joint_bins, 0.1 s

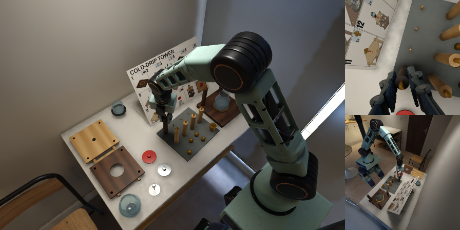R joints -23 33 -17 107 1 36 64, 529 33 122, 11 -14 -98, -83 -55 -1, 21. Torso joints 399. Base. Camera 79 401 914, 45 -41 -80, -67 -75 1

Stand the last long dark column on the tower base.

128 127 128 128 128 129 128 23 128 128 128 128
